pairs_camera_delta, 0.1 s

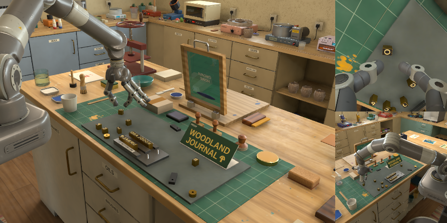R -215 -42 1539, 3 91 40, 97 7 -23, 26, tips 0 -25 175, 30 122 159, 0 24 178, -30 122 160. Base. Camera 693, 2 -91 -42

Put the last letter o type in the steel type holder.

position x=-3 y=-3 z=+15 rotation rx=+0.4 ry=+2.4 rz=+1.1 grip=+1 thumb thumb_x=+0 thumb_y=+0 thumb_z=+0 index index_x=+0 index_y=+4 index_z=-4 middle middle_x=+0 middle_y=+0 middle_z=+0 ring ring_x=+0 ring_y=+4 ring_z=-4 | base forward=+0 left=+0 turn_left=+0.0
